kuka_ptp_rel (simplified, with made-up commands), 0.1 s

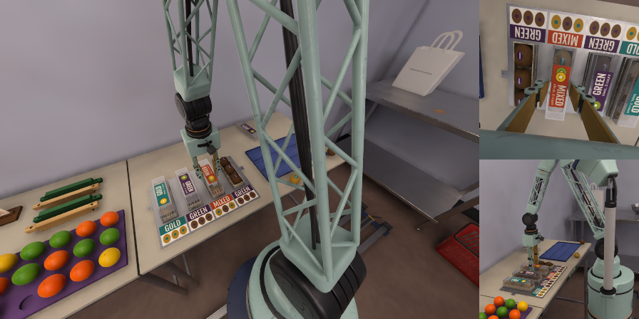R joints -7 21 137 0 22 8, 518 62 923, 0 0 -100, 1 100 0, 52. Torso joints 63. Base. Head -30 46. Camera 49 170 1493, 60 -35 -72, -50 -87 0

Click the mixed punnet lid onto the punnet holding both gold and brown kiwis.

PTP_REL {A1 -0.02, A2 0.09, A3 0.12, A4 -0.04, A5 -0.34, A6 0.13}
GRIP(42.5)
